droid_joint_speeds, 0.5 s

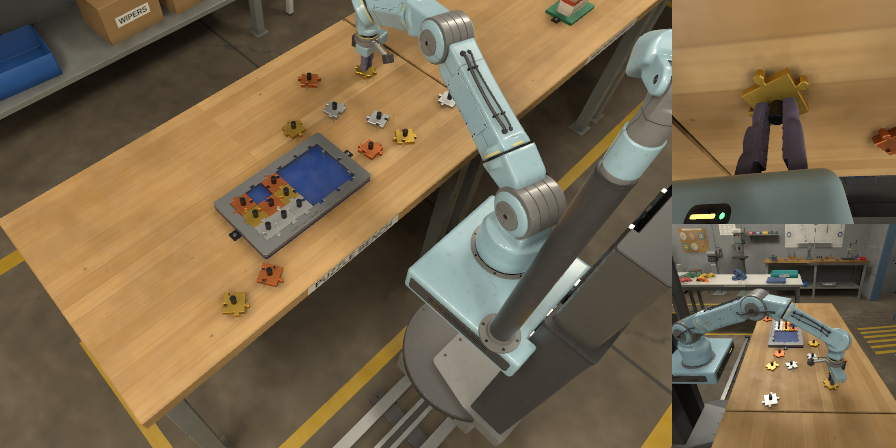R joints 17 61 4 56 -25 76 -42, 715 -177 28, -1 0 -100, -13 99 0, 13. Torso joints 503. Base. Camera -117 735 1060, 39 -38 -84, -68 -73 1

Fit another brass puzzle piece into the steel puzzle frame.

[-0.06, -0.18, -0.01, 0.08, -0.02, 0.12, 0.03, 1.00, 0.000, 0.000, 0.000, 0.000]
